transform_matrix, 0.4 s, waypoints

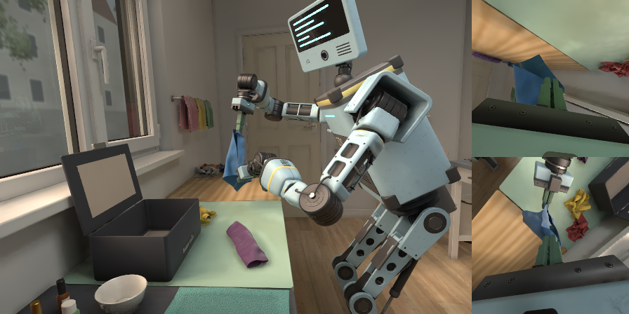R 530 -91 343, 20 17 -96, 46 85 25, 2. L 530 -39 125, 53 -70 -47, 80 61 0, 3. Base. Camera 396 1146 389, 12 -98 -14, -99 -12 -5
right matrix: -0.863 0.461 0.205 0.530 0.495 0.852 0.170 -0.091 -0.096 0.248 -0.964 0.343; gripper: 0.002
left matrix: -0.285 0.796 0.534 0.530 0.372 0.605 -0.704 -0.039 -0.883 -0.002 -0.469 0.125; gripper: 0.003
base: 0.000 0.000 0.000

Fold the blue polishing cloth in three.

right matrix: -0.863 0.462 0.205 0.530 0.496 0.851 0.170 -0.091 -0.096 0.248 -0.964 0.343; gripper: 0.000
left matrix: -0.285 0.795 0.535 0.531 0.372 0.606 -0.703 -0.039 -0.883 -0.001 -0.469 0.127; gripper: 0.000
